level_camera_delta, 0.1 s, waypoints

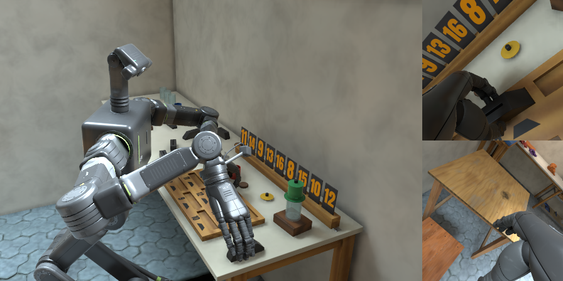R 52 559 720, 1 100 1, 50 0 -86, 96, tips 15 -12 123, 21 106 124, 4 106 125, -13 107 122, -28 104 102. L 70 805 1378, -4 100 4, -91 -2 -41, 33, tips 16 -21 124, 24 -69 125, 6 -69 125, -10 -42 56, -22 -42 51. Base. Camera 850, 0 40 92, 100 1 0

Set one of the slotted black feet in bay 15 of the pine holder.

R500500501499499500500 L500472510500500500517t500508500i500491500m500491500r500503505l500502503 B500500500
